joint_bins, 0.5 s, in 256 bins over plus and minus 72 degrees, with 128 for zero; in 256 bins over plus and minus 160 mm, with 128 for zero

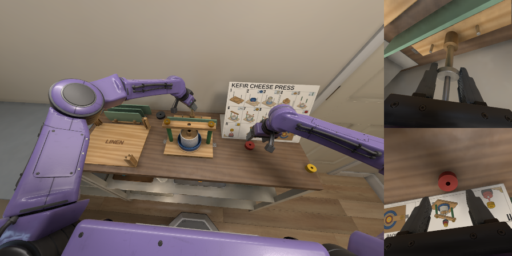R joints 111 66 63 117 -74 -83 76, 503 -277 90, 26 0 -97, 2 100 0, 64. L joints 113 14 47 68 -39 -44 9, 686 50 113, 39 -32 -86, 63 77 0, 39. Torso joints 754. Base. Camera 126 6 604, 63 5 -78, 8 -100 0

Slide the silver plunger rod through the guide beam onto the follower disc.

128 128 128 128 128 128 128 175 138 129 128 132 133 121 133 78 128 128 128 128
